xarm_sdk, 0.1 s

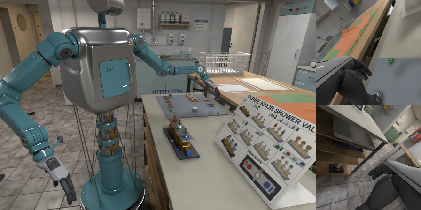R 331 -461 798, 0 0 -100, 100 0 0, 96, tips 15 -12 123, 21 106 124, 4 106 125. L 438 624 892, 0 -1 -100, -99 -16 0, 54, tips 15 -12 125, 24 -81 126, 6 -81 126. Base. Camera 915 -680 1337, -56 75 -36, 80 60 1
right.set_servo_cartesian([330.6, -460.7, 798.2, 180.0, 0.0, 90.0])
right.set_gripper_position(850)
right.move_thumb(15.0, -12.0, 123.1)
right.move_index(21.2, 105.6, 124.3)
right.move_middle(4.0, 106.3, 125.3)
left.set_servo_cartesian([438.2, 623.8, 891.9, 179.8, -0.8, -80.7])
left.set_gripper_position(479)
left.move_thumb(15.3, -12.1, 125.1)
left.move_index(23.9, -81.3, 125.7)
left.move_middle(5.9, -81.1, 125.6)
base.move(0.0, 0.0, 0.0)

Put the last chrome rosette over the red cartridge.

right.set_servo_cartesian([330.7, -460.7, 798.1, 180.0, 0.0, 90.0])
left.set_servo_cartesian([436.1, 651.2, 867.5, 179.9, -0.3, -76.9])
left.move_thumb(15.5, -12.2, 125.1)
left.move_index(23.9, -81.5, 125.7)
left.move_middle(5.9, -81.2, 125.5)
base.move(-0.1, 0.0, 0.0)
